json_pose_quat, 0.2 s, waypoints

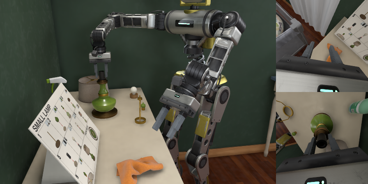R 441 -279 230, 0 0 -100, 84 -54 0, 40. L 594 365 225, 68 1 -73, 2 -100 0, 50. Base. Camera 1020 806 570, -57 -75 -34, -79 61 -2
{"right": {"position": [0.441, -0.279, 0.230], "rotation": [0.001, 0.877, 0.481, 0.000], "gripper": 0.040}, "left": {"position": [0.594, 0.365, 0.225], "rotation": [0.003, -0.931, -0.008, -0.365], "gripper": 0.050}, "base": [0.000, 0.000, 0.000]}

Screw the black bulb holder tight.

{"right": {"position": [0.441, -0.280, 0.230], "rotation": [0.000, 0.876, 0.482, 0.000]}, "left": {"position": [0.593, 0.365, 0.225], "rotation": [0.002, -0.932, -0.006, -0.363]}}
